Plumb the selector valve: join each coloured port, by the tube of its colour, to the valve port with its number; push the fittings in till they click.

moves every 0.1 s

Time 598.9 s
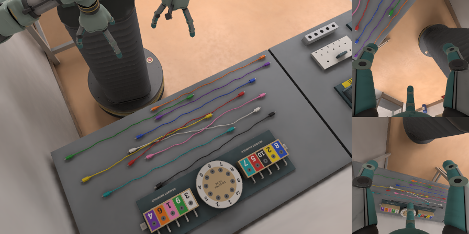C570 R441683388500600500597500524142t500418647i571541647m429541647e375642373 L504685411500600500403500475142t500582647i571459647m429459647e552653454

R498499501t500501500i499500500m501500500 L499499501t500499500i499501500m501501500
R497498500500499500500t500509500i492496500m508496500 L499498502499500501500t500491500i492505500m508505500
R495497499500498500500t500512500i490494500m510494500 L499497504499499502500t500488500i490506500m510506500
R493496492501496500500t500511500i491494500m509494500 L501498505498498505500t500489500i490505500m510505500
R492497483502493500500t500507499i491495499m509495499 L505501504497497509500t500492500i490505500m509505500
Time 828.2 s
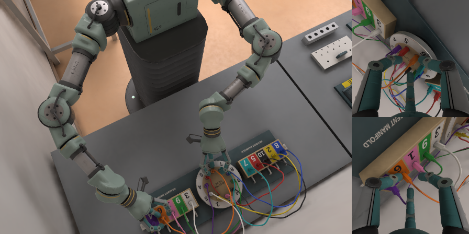C570 R489742244564566461556425465038t500472646i525514647m478512647e410684321 L539742286510569429490572569041t500528646i524486647m474485647e578677377

R493480513m499500500 L499482517
R491469522e479476507 L500470527m503504499
R493458531m498501500e474467510 L502458536m502503499e514481507
R497451539m498502500 L504450542m500499500e523460517
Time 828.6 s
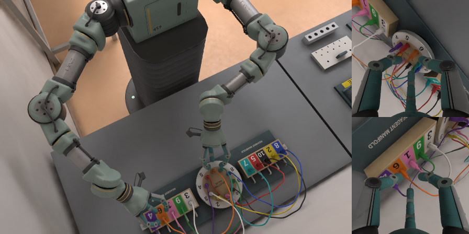C570 R487735248564566461556425465039t500472646i525514647m477513646e404677324 L538735292510570429490572569038t500528646i524486647m478490646e582672380

R503449545 L506449546m498497500e523456520
R508449548 L508449546
R512451548 L509451546
R515452548 L509453544m499499500
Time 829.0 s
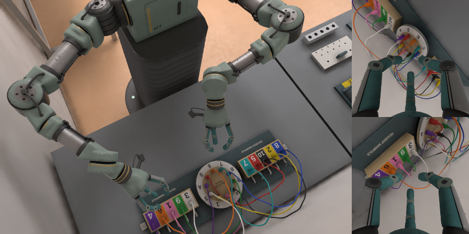C570 R488720261564566461556425466040t500472646i525514647m476514646e396666328 L540720306509569428490572568040t500528646i524486647m476487646e590658387

R516456545 L509457540m500499500
R515462540 L508462535
R512470532 L506470528
R509478523 L505478520
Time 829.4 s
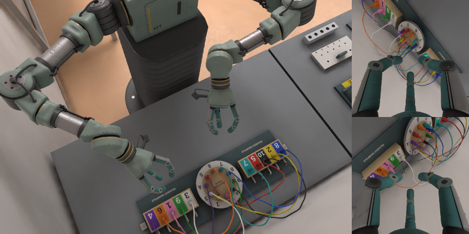C570 R493708274564566461556425465040t500472646i525514647m476514646e394659331 L543708317509569428490572568040t500528646i524486647m476486646e595648394

R506486515 L503487513
R504492509
L501496504
hold
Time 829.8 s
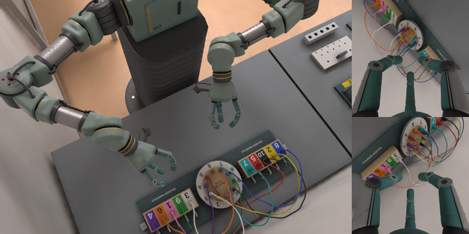C570 R494704277564566461556425465040t500472646i525514647m476514646e393658331 L543705320509569429490572569040t500528646i524486647m476486646e596645397

hold
hold
hold
hold
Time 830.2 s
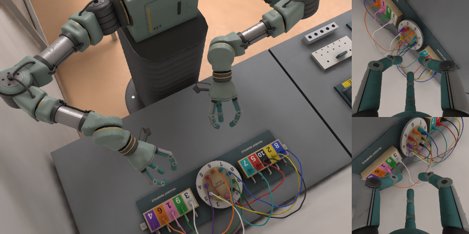C570 R494704277564566461556425465040t500472646i525514647m476514646e393658331 L543704320510569429490572569040t500528646i524486647m476486646e596645397

hold
hold
hold
hold
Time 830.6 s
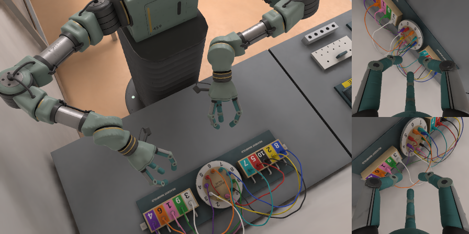C570 R494704277564566461556425465040t500472646i525514647m476514646e393658331 L543704320510569429490572569040t500528646i524486647m476486646e596645397

done
